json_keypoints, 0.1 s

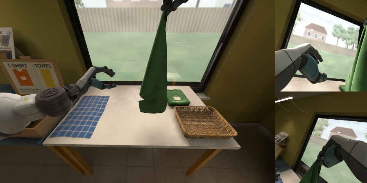R 685 -109 644, 49 52 -70, 66 30 68, 0, tips 21 48 154, 30 64 155, 7 62 155. L 680 140 350, 51 -75 -43, -79 -21 -58, 50, tips 22 -23 153, 30 -93 154, 6 -93 154. Base. Head 0 35. Camera 232 0 582, 82 0 -57, 0 -100 0
{"right": {"points": [626.1, -171.5, 727.9, 677.9, -112.2, 636.9, 691.2, -106.2, 650.5], "thumb": [20.8, 48.1, 154.0], "index": [30.0, 63.7, 155.3], "middle": [6.7, 61.8, 154.6]}, "left": {"points": [618.6, 229.5, 401.0, 652.3, 132.6, 329.6, 707.5, 147.3, 370.0], "thumb": [21.6, -22.7, 153.4], "index": [29.6, -93.0, 154.1], "middle": [5.9, -93.2, 154.4]}, "base": [0.0, 0.0, 0.000], "head": [0.000, 0.609]}

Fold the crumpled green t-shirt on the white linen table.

{"right": {"points": [608.5, -196.5, 730.5, 661.1, -137.2, 639.9, 674.2, -131.2, 653.7], "thumb": [24.4, 77.8, 142.4], "index": [28.5, 43.2, 146.4], "middle": [7.0, 53.1, 150.3]}, "left": {"points": [618.7, 228.9, 401.2, 652.3, 132.3, 329.2, 707.8, 146.9, 369.9], "thumb": [21.3, -22.0, 152.7]}, "base": [-0.1, 0.2, 0.000]}
